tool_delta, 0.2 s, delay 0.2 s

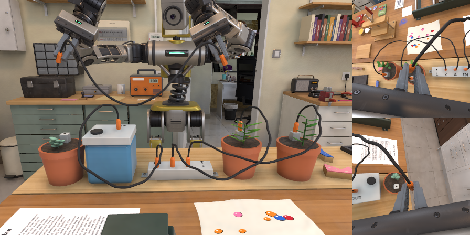R -331 -2 673, -34 78 -53, -89 -46 -10, 12. L 130 0 664, 32 78 -54, -88 46 14, 12. Base. Camera 1206, 0 26 97, 100 -1 0

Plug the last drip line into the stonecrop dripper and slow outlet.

R492491528511509529488 L500548534484511474488 B500500500
